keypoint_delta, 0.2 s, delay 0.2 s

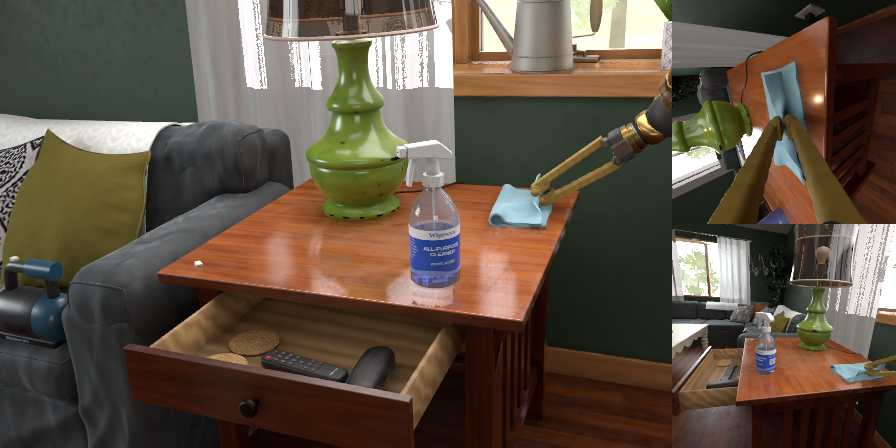R 450 518 1620, -77 58 27, 54 82 -19, 3. Camera 1188, -2 33 94, 100 7 0

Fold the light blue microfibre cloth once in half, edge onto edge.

R500500500491487503509514497
